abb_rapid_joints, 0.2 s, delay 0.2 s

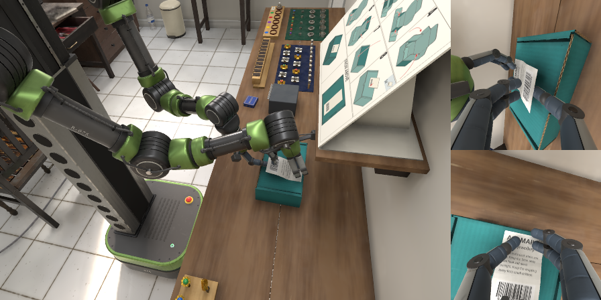R joints -15 33 74 32 -89 85, 701 -18 889, 37 -5 -93, 26 -95 16, 17, tips 0 -18 145, 12 17 147, -12 17 146. L joints -30 11 103 -4 -97 27, 608 -13 898, 83 -7 -56, -56 -4 -83, 16, tips 0 17 145, 12 -15 146, -12 -16 147. Torso joints 600. Base. Camera 654 -549 1581, -22 62 -76, 97 23 -9
T_ROB_R: MoveAbsJ [-14.8,32.6,74.1,31.8,-89.1,85.0], vmax, fine, tool0;
T_ROB_R: g_MoveTo 17.1;
T_ROB_R: Set_thumb [0.0,-17.5,145.4];
T_ROB_R: Set_index [11.5,16.5,146.6];
T_ROB_R: Set_middle [-11.5,16.9,146.5];
T_ROB_L: MoveAbsJ [-29.5,11.0,102.6,-3.7,-97.3,27.2], vmax, fine, tool0;
T_ROB_L: g_MoveTo 15.5;
T_ROB_L: Set_thumb [0.0,17.0,145.3];
T_ROB_L: Set_index [11.5,-15.3,146.2];
T_ROB_L: Set_middle [-11.5,-15.8,146.7];
Set_torso [599.9];
Set_base [0.0,0.0,0.0];

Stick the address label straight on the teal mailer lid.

T_ROB_R: MoveAbsJ [-14.6,32.2,73.9,32.7,-90.0,85.6], vmax, fine, tool0;
T_ROB_R: g_MoveTo 17.2;
T_ROB_R: Set_thumb [0.0,-18.2,145.8];
T_ROB_R: Set_index [11.5,16.8,146.7];
T_ROB_R: Set_middle [-11.5,16.3,146.6];
T_ROB_L: MoveAbsJ [-29.5,11.0,102.5,-3.6,-97.3,27.1], vmax, fine, tool0;
T_ROB_L: g_MoveTo 15.7;
T_ROB_L: Set_thumb [0.0,16.6,145.4];
T_ROB_L: Set_index [11.5,-15.7,146.1];
T_ROB_L: Set_middle [-11.5,-15.8,146.2];
Set_base [-0.2,0.0,0.0];
